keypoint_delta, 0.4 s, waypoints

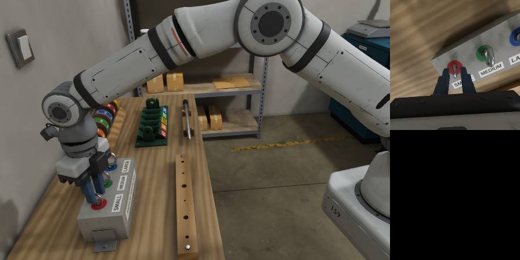R -243 422 449, 0 100 0, 32 0 95, 21. Base. Camera 535, -2 50 86, 100 4 0

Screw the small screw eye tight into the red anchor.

R503455500501501500501501500 B500500500
